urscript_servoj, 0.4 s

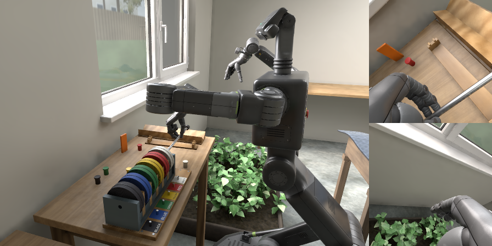R joints 116 97 -73 123 -99 99 -136, 331 -470 305, 0 0 -100, 91 -42 0, 96, tips 15 -12 123, 21 106 124, 4 106 125, -13 107 122, -28 104 102. L joints 99 24 -100 111 67 -83 98, 435 31 93, -22 -5 -97, -96 -14 23, 4, tips 16 -37 124, 24 -56 125, 5 -56 125, -10 -42 57, -21 -39 54. Torso joints 254. Base. Camera -70 986 534, 42 -85 -33, -89 -45 1
servoj([2.0222, 1.7006, -1.2700, 2.1405, -1.7345, 1.7338, -2.3686]) # right
rq_move(0) # right
set_thumb([0.015, -0.012, 0.123]) # right
set_index([0.021, 0.106, 0.124]) # right
set_middle([0.004, 0.106, 0.125]) # right
set_ring([-0.013, 0.107, 0.122]) # right
set_little([-0.028, 0.104, 0.102]) # right
servoj([1.7230, 0.4246, -1.7367, 1.9422, 1.1699, -1.4503, 1.7172]) # left
rq_move(243) # left
set_thumb([0.016, -0.037, 0.124]) # left
set_index([0.024, -0.056, 0.125]) # left
set_middle([0.005, -0.056, 0.125]) # left
set_ring([-0.010, -0.042, 0.057]) # left
set_little([-0.021, -0.039, 0.054]) # left
set_torso([0.254])
set_base([0.000, 0.000, 0.0000])

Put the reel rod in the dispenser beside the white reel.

servoj([1.7242, 0.4476, -1.7371, 1.9602, 1.1684, -1.4499, 1.7127]) # left
rq_move(255) # left
set_thumb([0.017, -0.054, 0.117]) # left
set_index([0.022, -0.046, 0.121]) # left
set_middle([0.006, -0.047, 0.121]) # left
set_ring([-0.010, -0.042, 0.056]) # left
set_little([-0.020, -0.039, 0.054]) # left
set_base([0.000, 0.000, -0.0005])
